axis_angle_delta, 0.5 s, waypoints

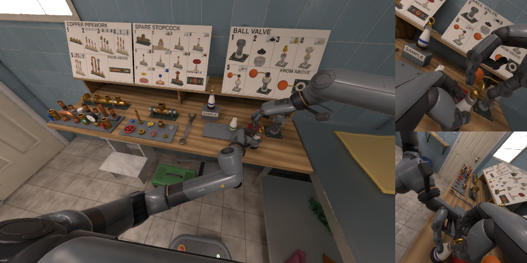R 537 -198 141, 3 4 -100, 25 97 5, 28, tips 16 25 123, 26 69 125, 6 69 125, -13 40 67. L 543 -193 71, 36 -85 -38, -92 -39 0, 21, tips 17 -27 123, 25 -63 125, 6 -66 124, -13 -42 57. Camera 128 11 515, 68 9 -73, 13 -99 0

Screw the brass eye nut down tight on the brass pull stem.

right position: 0.1 0.1 -0.5; rotation: 0.05 0.09 0.99 23.8; gripper: 2.7; thumb: 0.0 -0.1 0.0; index: 0.0 0.0 0.0; ring: 0.0 0.0 0.0
left position: 0.1 0.0 -0.4; rotation: 0.51 0.85 0.13 0.4; gripper: 0.6; thumb: 0.3 -2.9 -1.1; index: -0.1 1.6 -0.6; middle: 0.0 1.4 -0.6; ring: 0.0 0.1 0.1
